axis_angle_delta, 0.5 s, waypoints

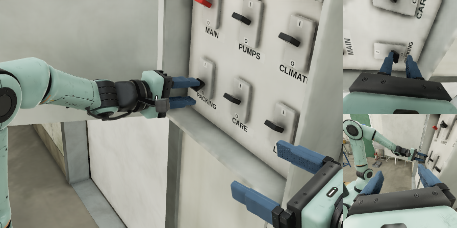R 315 -78 1272, -18 98 -7, 95 19 24, 94. L 451 304 1197, 99 0 -16, -16 0 -99, 36. Camera -78 -437 1653, 47 73 -49, 85 -53 3

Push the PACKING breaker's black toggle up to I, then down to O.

right position: 0.0 0.0 0.0
left position: -3.6 0.0 0.4; rotation: 0.31 0.80 -0.51 1.0; gripper: 7.6
